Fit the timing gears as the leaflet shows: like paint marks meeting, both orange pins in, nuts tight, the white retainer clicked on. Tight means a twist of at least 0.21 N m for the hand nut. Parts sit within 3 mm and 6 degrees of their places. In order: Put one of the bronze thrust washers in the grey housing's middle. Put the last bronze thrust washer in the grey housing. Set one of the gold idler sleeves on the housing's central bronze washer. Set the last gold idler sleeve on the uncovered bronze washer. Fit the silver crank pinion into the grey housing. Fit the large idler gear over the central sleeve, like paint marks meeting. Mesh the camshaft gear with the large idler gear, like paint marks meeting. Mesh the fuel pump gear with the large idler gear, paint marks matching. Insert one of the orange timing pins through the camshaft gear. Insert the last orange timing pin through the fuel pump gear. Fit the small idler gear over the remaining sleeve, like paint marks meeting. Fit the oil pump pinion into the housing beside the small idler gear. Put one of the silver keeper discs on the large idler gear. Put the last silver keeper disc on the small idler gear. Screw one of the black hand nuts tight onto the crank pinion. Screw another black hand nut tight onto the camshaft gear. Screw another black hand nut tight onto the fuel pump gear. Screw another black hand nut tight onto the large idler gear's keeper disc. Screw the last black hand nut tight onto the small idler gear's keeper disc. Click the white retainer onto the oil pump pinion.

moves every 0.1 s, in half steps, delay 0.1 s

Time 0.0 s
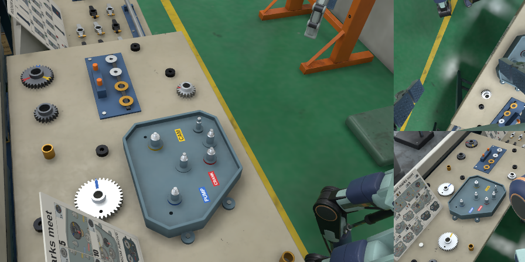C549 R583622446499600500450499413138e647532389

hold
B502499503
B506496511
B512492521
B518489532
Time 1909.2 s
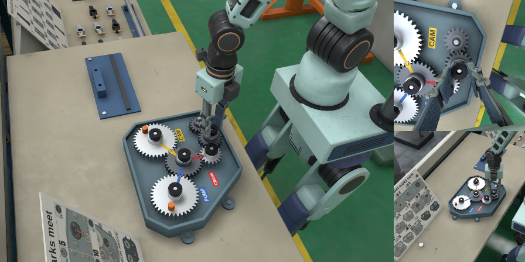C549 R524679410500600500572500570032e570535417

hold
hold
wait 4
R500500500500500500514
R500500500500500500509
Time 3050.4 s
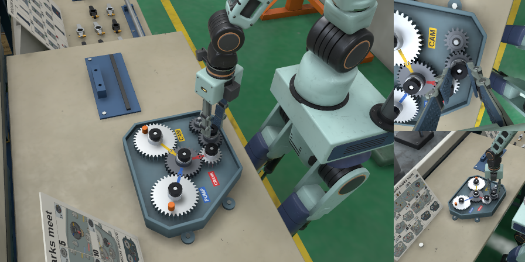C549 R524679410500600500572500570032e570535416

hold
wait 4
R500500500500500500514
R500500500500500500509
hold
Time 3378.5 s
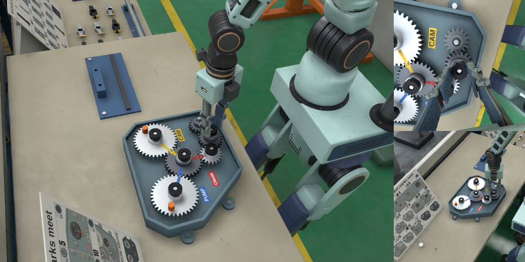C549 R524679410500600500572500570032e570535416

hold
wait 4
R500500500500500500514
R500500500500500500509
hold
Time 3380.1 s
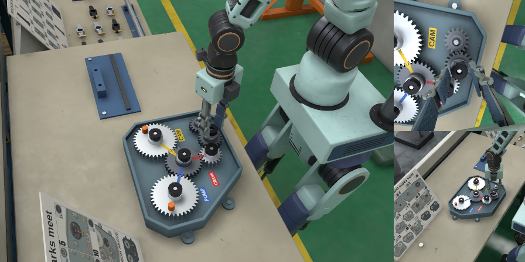C549 R524679410500600500572500570036e570535416

hold
hold
hold
hold
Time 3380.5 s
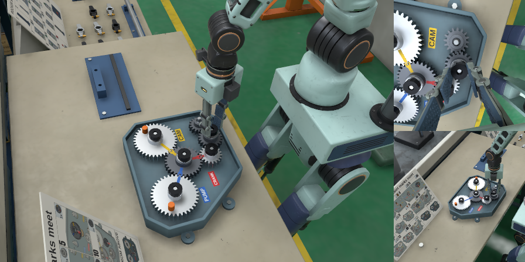C549 R524679410500600500572500570031e570535416

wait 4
R500500500500500500515
R500500500500500500509
hold
hold
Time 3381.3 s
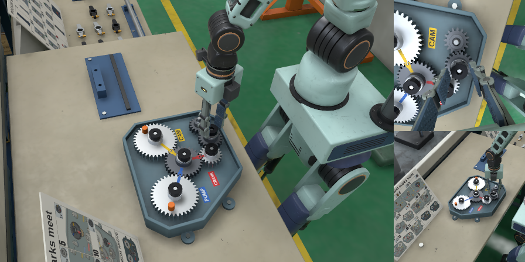C549 R524679410500600500572500570040e570535416

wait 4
R500500500500500500478
hold
hold
hold
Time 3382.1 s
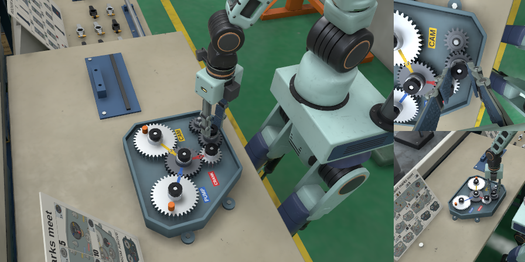C549 R524679410500600500572500570032e570535416

hold
hold
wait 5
R500500500500500500514
R500500500500500500509
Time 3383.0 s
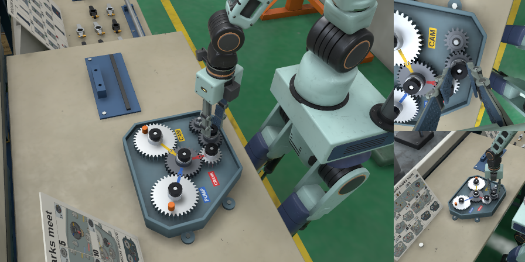C549 R524679410500600500572500570031e570535416

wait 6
R500500500500500500478
hold
hold
hold
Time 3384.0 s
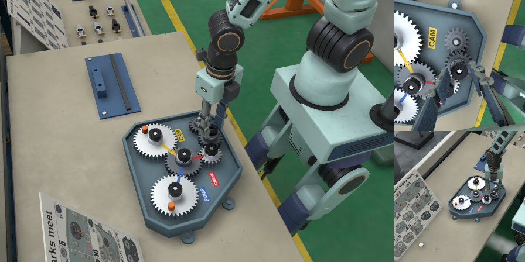C549 R524679410500600500572500570040e570535416

hold
hold
hold
hold
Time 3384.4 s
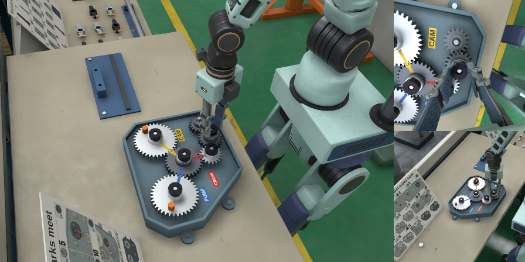C549 R524679410500600500572500570032e570535416

hold
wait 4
R500500500500500500515
R500500500500500500509
hold
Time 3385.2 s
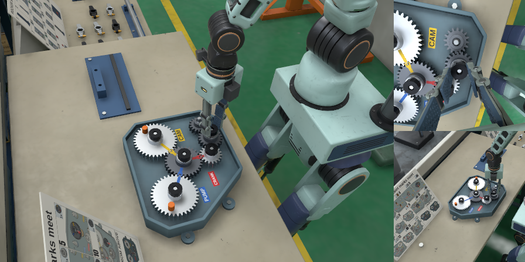C549 R524679410500600500572500570034e570535416

hold
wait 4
R500500500500500500478
hold
hold
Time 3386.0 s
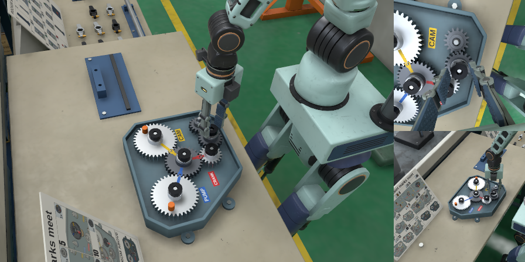C549 R524679410500600500572500570037e570535416

hold
hold
hold
hold
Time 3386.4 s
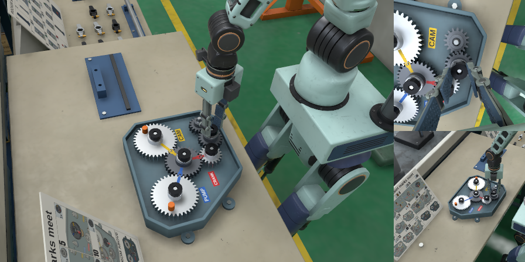C549 R524679410500600500572500570031e570535416

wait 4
R500500500500500500515
R500500500500500500509
hold
hold
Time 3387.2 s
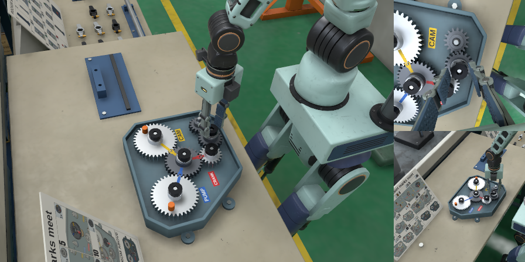C549 R524679410500600500572500570041e570535416

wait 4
R500500500500500500478
hold
hold
hold
